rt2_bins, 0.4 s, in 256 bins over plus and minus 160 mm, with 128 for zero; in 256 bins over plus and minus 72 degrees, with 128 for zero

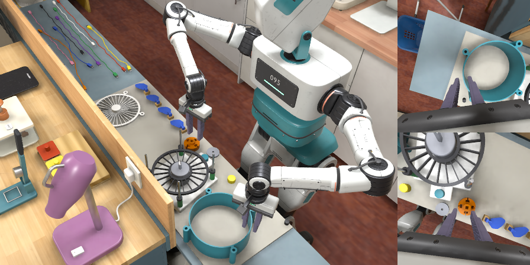R 356 -185 81, 1 1 -100, 24 -97 -1, 42. L 466 278 119, 0 0 -100, 47 -88 0, 26. Base. Camera 1010 739 1272, -41 -56 -72, -81 58 1

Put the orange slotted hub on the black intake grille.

0 136 123 125 128 128 128 172 128 129 128 128 128 128 204 128 128 128
